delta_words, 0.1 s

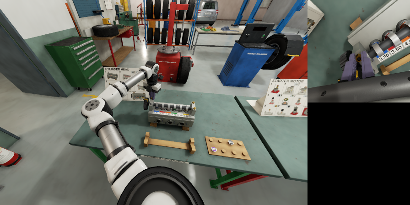R -12 486 558, 0 100 0, 84 0 -55, 12. Base. Camera 1477, 0 69 72, 100 0 0

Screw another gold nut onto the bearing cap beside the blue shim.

R left 1 near 1 cw 1 close 12 B500500500
